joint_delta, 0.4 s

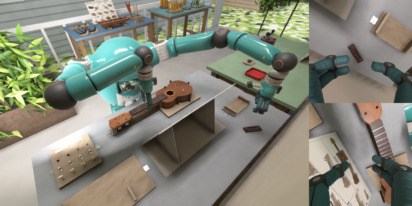R joints 128 44 -65 112 109 -98 -69, 374 6 168, 0 1 -100, -98 19 1, 48, tips 0 -33 146, 12 32 147, -12 32 147. L joints 131 78 -108 56 -66 89 132, 603 469 130, -1 0 -100, -63 77 1, 40, tips 0 29 130, 12 -28 130, -12 -28 130. Torso joints 365. Base. Camera 857 -175 646, -67 30 -68, 43 90 -3

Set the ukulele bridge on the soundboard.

R498500499501499501500501t500500500i500500500m500500500 L421430488402536441730501t500500500i500500500m500500500 T501 B500500500
